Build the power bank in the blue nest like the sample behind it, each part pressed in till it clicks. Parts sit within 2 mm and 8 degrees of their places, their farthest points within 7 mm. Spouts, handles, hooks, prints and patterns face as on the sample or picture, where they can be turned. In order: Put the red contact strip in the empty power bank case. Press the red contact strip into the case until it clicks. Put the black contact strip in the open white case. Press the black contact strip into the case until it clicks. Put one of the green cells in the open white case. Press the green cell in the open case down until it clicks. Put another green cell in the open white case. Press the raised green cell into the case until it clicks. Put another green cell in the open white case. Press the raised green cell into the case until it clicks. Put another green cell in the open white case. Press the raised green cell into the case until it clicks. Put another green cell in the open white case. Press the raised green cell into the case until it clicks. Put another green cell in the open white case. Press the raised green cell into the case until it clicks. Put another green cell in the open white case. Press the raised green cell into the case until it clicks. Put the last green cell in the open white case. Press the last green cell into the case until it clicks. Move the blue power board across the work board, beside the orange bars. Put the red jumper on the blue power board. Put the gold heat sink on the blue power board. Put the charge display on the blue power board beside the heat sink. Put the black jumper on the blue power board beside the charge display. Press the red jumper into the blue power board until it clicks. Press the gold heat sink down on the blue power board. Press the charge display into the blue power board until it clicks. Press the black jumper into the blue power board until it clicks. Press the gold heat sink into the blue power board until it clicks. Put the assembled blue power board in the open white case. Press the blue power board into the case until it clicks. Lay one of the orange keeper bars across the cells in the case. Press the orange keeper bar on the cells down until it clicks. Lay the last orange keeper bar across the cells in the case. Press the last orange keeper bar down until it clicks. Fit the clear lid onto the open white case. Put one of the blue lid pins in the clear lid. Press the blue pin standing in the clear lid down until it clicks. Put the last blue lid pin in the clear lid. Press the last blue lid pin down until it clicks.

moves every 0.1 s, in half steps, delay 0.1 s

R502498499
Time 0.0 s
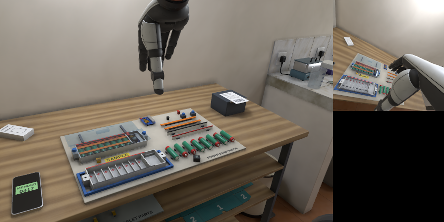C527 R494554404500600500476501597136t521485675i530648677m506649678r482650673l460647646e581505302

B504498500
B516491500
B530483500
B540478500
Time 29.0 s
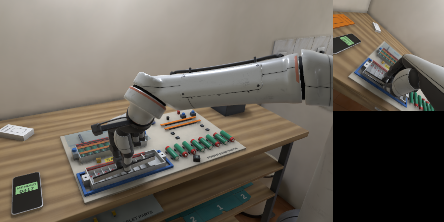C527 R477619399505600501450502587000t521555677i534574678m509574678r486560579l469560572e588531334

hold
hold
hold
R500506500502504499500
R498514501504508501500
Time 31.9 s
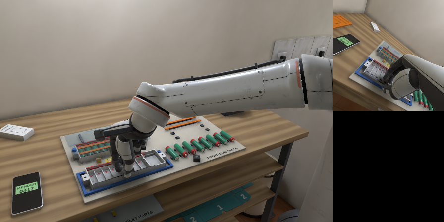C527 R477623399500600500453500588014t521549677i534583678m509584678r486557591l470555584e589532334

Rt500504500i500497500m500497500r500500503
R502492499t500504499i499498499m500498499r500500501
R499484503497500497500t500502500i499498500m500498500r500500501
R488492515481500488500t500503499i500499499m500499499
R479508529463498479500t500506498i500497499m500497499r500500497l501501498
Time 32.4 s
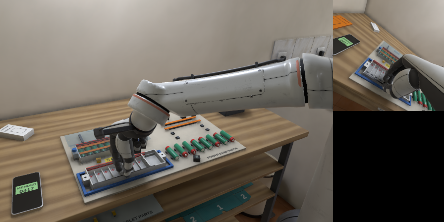C527 R477621399501600499454502589008t522552676i533581678m509581677r486557593l469555584e589531334

R472516535453494475500t500501500i500500501m500499500r499500500l501500500
R479510525463494481500t500503499i500499500m500499500r500500499l500500499
R493504509t501506498i499497499m499497499r500500496l500500496
R503498501498500501500t500497501i500501500m500501501r500500501l500500501
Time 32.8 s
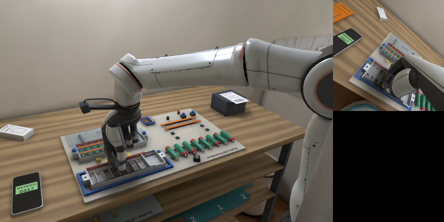C527 R472624403518594471454534582003t522555676i534580678m509580677r486557593l470556584e568532345

Rm500502501
R502498499
R502500499
R504504499
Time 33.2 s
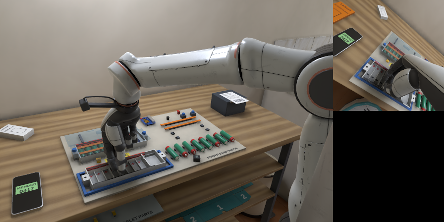C527 R472623403518594470454535581006t521553676i533581678m509581678r486557593l470556584e568532345

R505504496
R504502494
R504500494
R503500497
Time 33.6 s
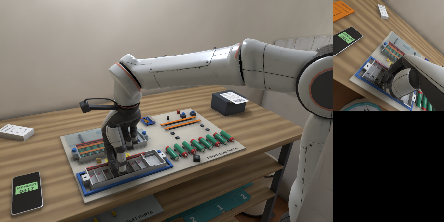C527 R473624403517594470454535582006t521553676i533581678m509580678r486557593l470556584e568532345

R502502499
R500504500
R502506499t500498500
R504512499
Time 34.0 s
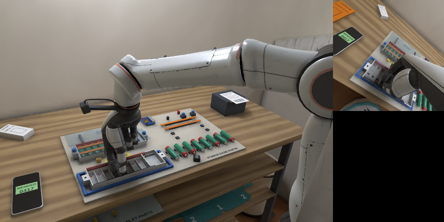C527 R473625402517594470454535582006t521553676i533581678m509580677r486557593l470556584e568532345

R503516497t500498501
R505520496500500500500t500499501m500503501
R505526496
R507530495m501505502
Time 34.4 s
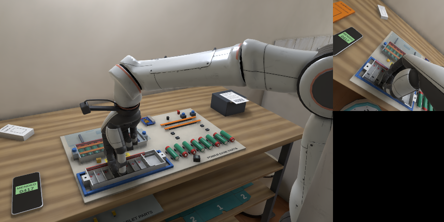C527 R473625403516594470454534582006t521552677i533581678m509578677r486557593l470556584e568531345

R506532494
Rm501507503
R506532494
Rm501508503
Rt501499501
R507520495m501509503
R506500498
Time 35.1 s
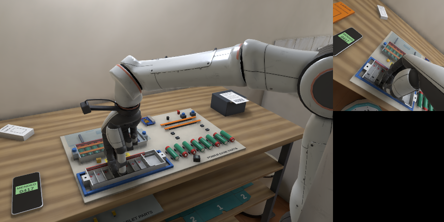C527 R473625403516594470454534582006t521553677i533581678m509578677r486557593l470556584e568532345

R512484504504500501500m500509503
R522468513508500504500
R544458527513498508500m500503501
R564458541521498511500t500500499m500496498
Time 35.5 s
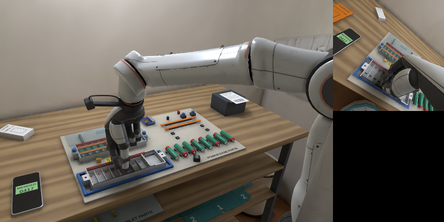C527 R476621405515595474453530583011t522552677i533581678m509587680r486557593l470556584e571531343

R572460546524500515500m500494498
R568464541524500513500
R552472532518500508500
R532480518512500504500
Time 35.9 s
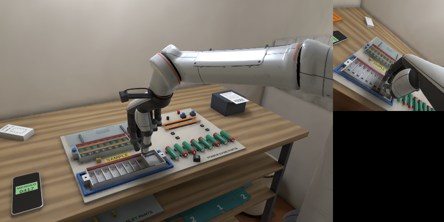C527 R491612415505599491451510586008t522552676i533581678m509581678r486557593l470556584e588532330

R514488510
R506494504
hold
hold
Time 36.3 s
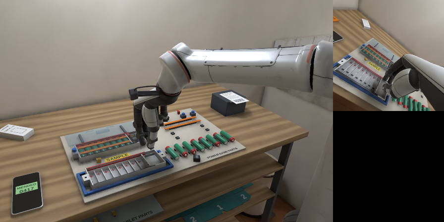C527 R492611417504600494451508587008t522552676i533581678m509581678r486557593l470556584e590532329

hold
Rt499498501i500504502m500498499
Rt499482504i500522505m498488488
Rt499462504i496542504m498477462
Rt501453501i492546500m499482442
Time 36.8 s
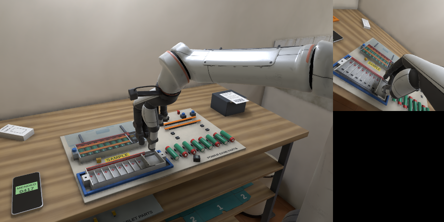C527 R492611417504600494451508587032t520532681i533606683m507565660r486557593l470556584e589532329

Rt502457496i489539494m501494451
Rt501470494i492525493m502504470
Rt500483496i496513496
hold
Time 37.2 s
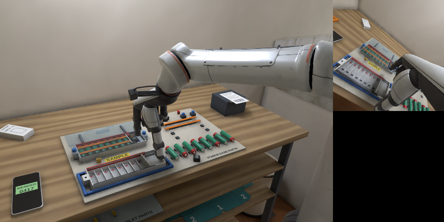C527 R492611417504600494451508587097t522486676i522647676m509561607r486557593l470556584e589532329

hold
hold
R502496499501502502500t500506502i500498501
R504494501501506502500t500512502i500493502
R508494504500512500500t500515501i500489502
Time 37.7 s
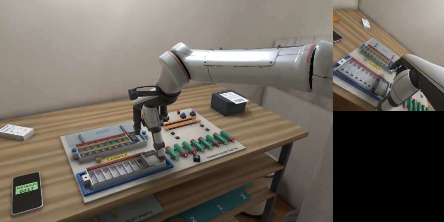C527 R492610417504600494452507587095t522488676i522646677m509562606r486557593l470556584e590532329

R508496505500518500500t500511499i500489500
R511498507500522500500t499508499i499494498
R515498505500524500500t499510500
R515498505500526500500t500514500i500494499
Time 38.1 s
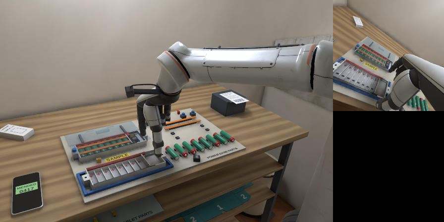C527 R494610418503600493463507593073t522502676i522631679m509562606r486557593l470556584e590532329

R513498508502526499500t500512500i500489500
R513500508502526499500t500511500i500487500
R513500506500528500500t500510500i500487500
R513500506499526498500t500509500i500487500
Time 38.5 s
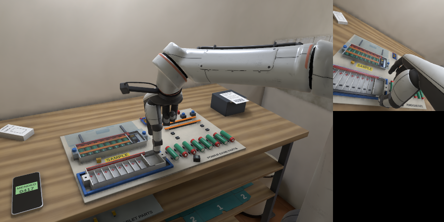C527 R497609420501600494482506598052t521517676i521620678m509562606r486557593l470556584e589532330

R513500508499526498500t500508500i500488500
R513500508500526500500t500508500i500488500
R515500505502526499500t500509500i500488500
R515502505501528497500t500510500i500488500
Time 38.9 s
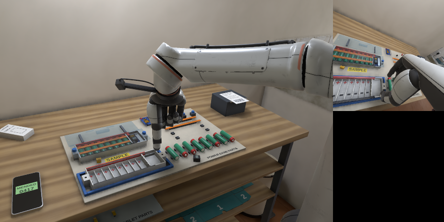C527 R499610421499600493503507600033t521529677i521604678m509561606r486557593l470556584e587532332

R513502508499528498500t500510500i500488500
R513502508500526500500t500510500i500495500
R513502506500526500500t500508500i500495500
R515504505499526498500t500503500i500496500
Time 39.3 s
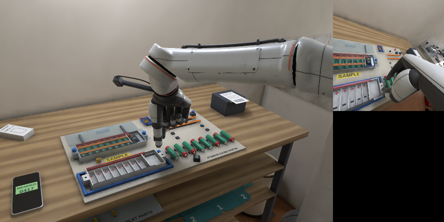C527 R502610423498600494524506597013t521541677i521590678m509561606r486557593l470556584e585531334

R513504508499526498500t500499500i500498500
R513504508499526498500t500504499i501495499m500500498r500500499l501500499
R513504506500526500500t500502500i500499500m499500500r500500501l501500500
R515504505502526499500t500503499i500497499m499500500r500500499
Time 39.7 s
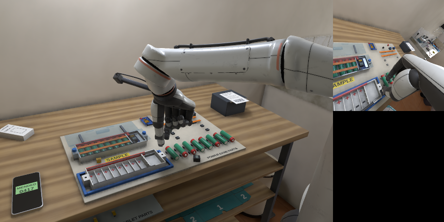C527 R505611424497600495543506590008t521545676i522586678m509562605r486557593l470556584e581531337

R515504507499526498500t500500501i500502500r500500501
R513506508499526498500t500499500
R513508508500526500500
R513508506500526500500
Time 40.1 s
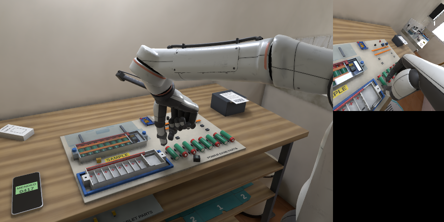C527 R508612426497600496561506579006t521547677i523586678m508562605r486557594l470556584e577531339

R515508505499526498500
R515512507499528498500
R513514508500526500500
R513518506500526500500
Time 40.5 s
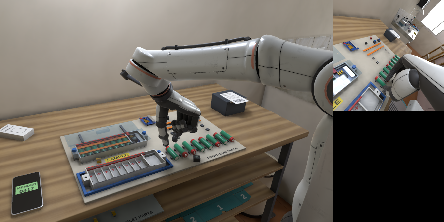C527 R510614427496600497576505565007t521546676i523586678m508562605r486557594l470556584e573531343

R512522504500524500500
R510524505499518498500
R507524502499510498500
R503518501500504500500
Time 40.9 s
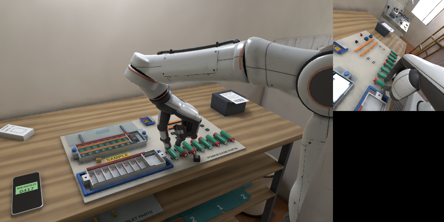C527 R513619428496600497586505551007t521546676i523586678m508562605r486557594l470556585e569532346

R502510499
hold
hold
hold
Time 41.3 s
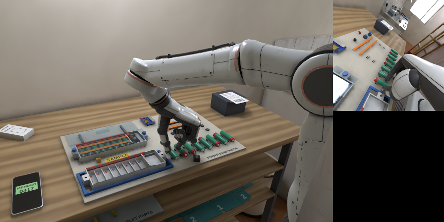C527 R513622429496600497587505549007t521546676i523586678m508562605r486557594l470556585e568532347

R499502504
R497506510
R496508512
R496508512500498500500
R498514507
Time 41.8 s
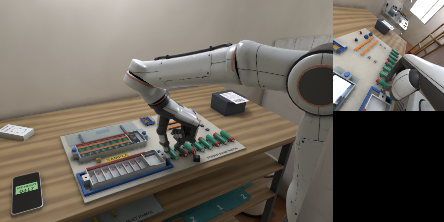C527 R512623430496600497587505549007t521546676i523586678m508562605r486557594l470556585e566532348

R502522499
R502520499m499500500
R502512499i500501501
Ri500502501
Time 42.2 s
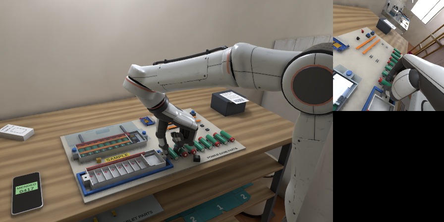C527 R511627431496600497587505550004t521548676i523585677m508562605r486557594l470556585e565532349

Rt500498501i500504501
Rt500499500i500501500r500500499
Rt500503499i500497499m500500497r500500497l500500498
Rt501507498i501493498m501500495r500500496l501500496
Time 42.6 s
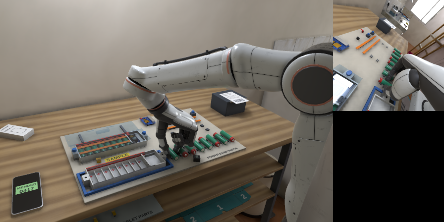C527 R511627431496600498587505550003t522548676i523584677m508562605r486557593l470556584e565532349

Ri500494498r500500496
Rt500506499m501500495r500500496l501501496
Rm500500496r500500496l501501496
Rm500500496r500501496
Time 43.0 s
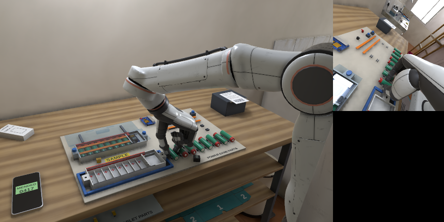C527 R512628431496600498587505550002t522550675i523582677m509562599r486557588l470556579e565532349

Rm500500496r500501496l500501497
Rm500500496r500501496l500501497
Rm500500496r499501496l500501497
R502498499m500500496r499501497l500501497
